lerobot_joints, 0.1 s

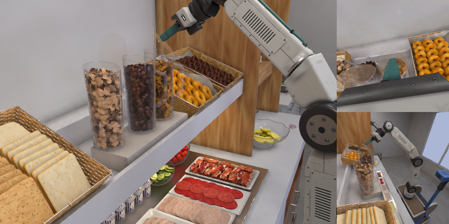R joints 20 0 54 19 74 161, 760 -143 314, 82 4 -57, 5 -100 0, 0. Camera 274 697 437, 46 -81 -36, -87 -49 -2
{"j1.pos": 19.6, "j2.pos": -0.2, "j3.pos": 54.2, "j4.pos": 19.0, "j5.pos": 73.9, "j6.pos": 161.1, "grip.pos": 0}

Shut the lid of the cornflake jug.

{"j1.pos": 17.9, "j2.pos": -0.7, "j3.pos": 57.8, "j4.pos": 18.1, "j5.pos": 70.5, "j6.pos": 161.4, "grip.pos": 1}
